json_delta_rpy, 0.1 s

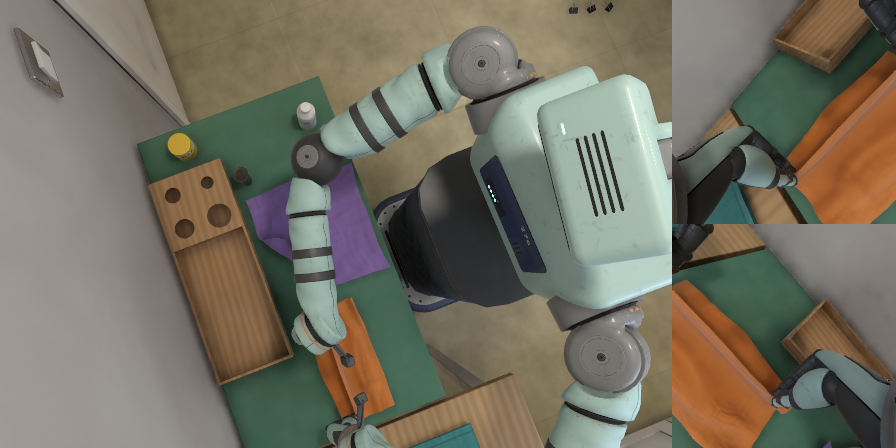R 451 71 53, -44 0 -90, 90 0 -44, 0, tips 10 37 105, 14 43 105, 5 38 53. L 455 268 52, -44 0 -90, -90 1 44, 0, tips 9 -34 105, 15 -40 105, 5 -38 53. Base. Camera 386 -3 1165, -4 -10 -99, -93 36 0

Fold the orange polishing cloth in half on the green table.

{"right": {"position": {"x": -0.1, "y": -0.6, "z": -0.3}}}
